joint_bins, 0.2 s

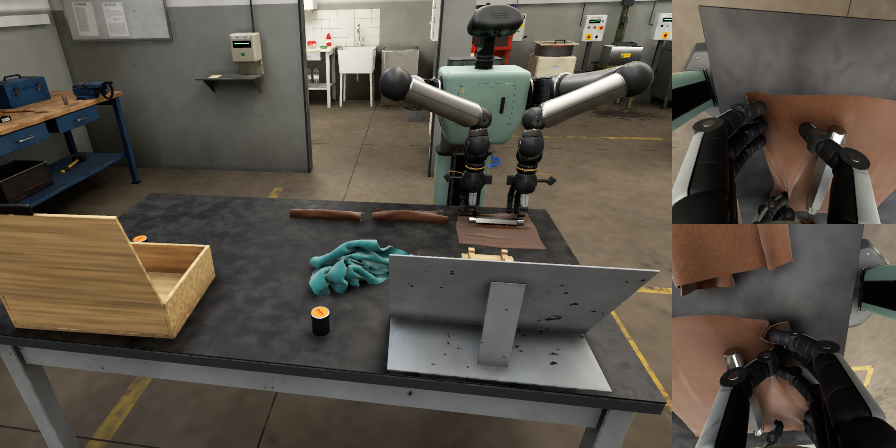R joints 109 22 -114 124 -66 5 16, 400 -74 20, 0 1 -100, -99 12 0, 0, tips 0 -6 145, 23 -6 142, 0 10 148, -23 -7 143. L joints 109 23 -115 122 -66 6 0, 415 84 19, 1 0 -100, 99 -11 1, 35, tips 0 27 145, 23 -29 147, 0 -27 147, -23 -28 147. Torso joints 689. Base. Camera 1741 -427 666, -88 -7 -46, -6 100 -3

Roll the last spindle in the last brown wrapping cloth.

128 128 128 128 128 128 128 0 128 128 128 128 128 128 128 128 128 128 128 128 128 128 129 122 128 136 123 77 128 128 128 128 129 128 128 128 127 128 129 127 128 128 128 128
